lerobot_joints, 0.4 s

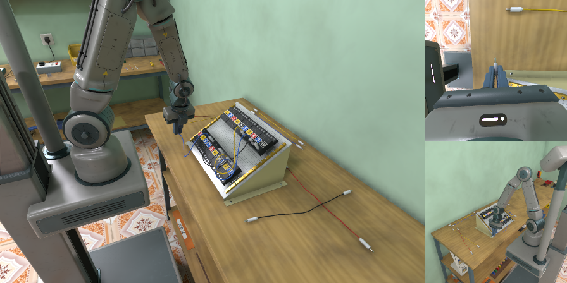R joints 13 19 32 142 20 20 -98, 346 151 62, -4 29 -96, 99 11 -1, 7. Torso joints 484. Base. Camera 124 -675 564, 35 76 -55, 91 -41 1
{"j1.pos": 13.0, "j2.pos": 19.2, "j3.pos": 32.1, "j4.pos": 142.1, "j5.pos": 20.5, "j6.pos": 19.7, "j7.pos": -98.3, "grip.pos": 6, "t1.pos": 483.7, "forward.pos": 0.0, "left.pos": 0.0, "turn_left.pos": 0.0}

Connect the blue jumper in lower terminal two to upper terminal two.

{"j1.pos": -7.8, "j2.pos": 7.2, "j3.pos": 15.4, "j4.pos": 134.4, "j5.pos": 0.1, "j6.pos": 37.5, "j7.pos": -47.7, "grip.pos": 0, "t1.pos": 483.6, "forward.pos": 0.0, "left.pos": 0.0, "turn_left.pos": 0.0}
